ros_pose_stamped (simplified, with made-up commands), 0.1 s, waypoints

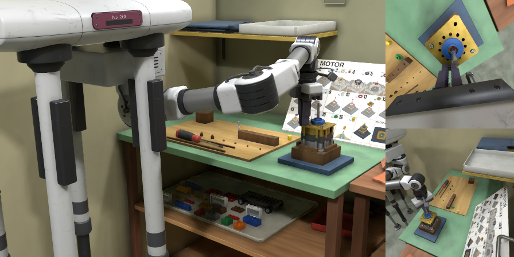R 636 -296 919, 0 0 -100, -47 -88 0, 8. Base. Camera -696 -983 1309, 73 62 -27, 64 -77 -2
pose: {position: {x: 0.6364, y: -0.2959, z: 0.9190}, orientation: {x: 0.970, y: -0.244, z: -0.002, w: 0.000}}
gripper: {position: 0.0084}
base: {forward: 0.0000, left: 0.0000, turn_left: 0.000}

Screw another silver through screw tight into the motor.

pose: {position: {x: 0.6360, y: -0.2951, z: 0.9190}, orientation: {x: 0.878, y: -0.479, z: -0.002, w: 0.000}}
gripper: {position: 0.0002}
base: {forward: 0.0001, left: 0.0007, turn_left: 0.001}
